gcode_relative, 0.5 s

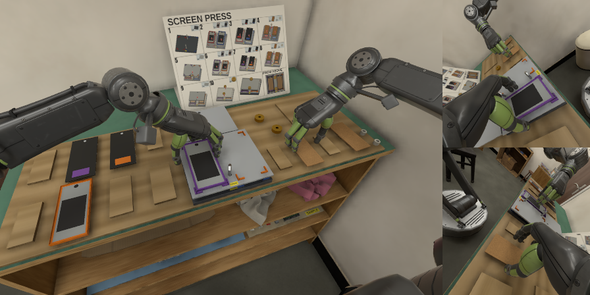R 425 -386 43, -1 1 -100, -1 100 1, 62, tips 15 8 125, 23 85 126, 6 85 125, -10 41 66, -21 39 60. L 451 -87 72, 0 -1 -100, 0 100 -1, 80, tips 15 0 124, 24 -94 125, 7 -94 125, -10 -41 66, -21 -39 60. Base. Head -19 46. Camera 99 -30 465, 66 -22 -72, -32 -95 0

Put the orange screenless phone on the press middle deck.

T1 G91 G1 X-0.2 Y0.4 Z0.3 A0.0 B0.0 C0.0 S61.7
T2 G91 G1 X-5.2 Y104.0 Z5.1 A0.0 B0.0 C0.0 S79.3
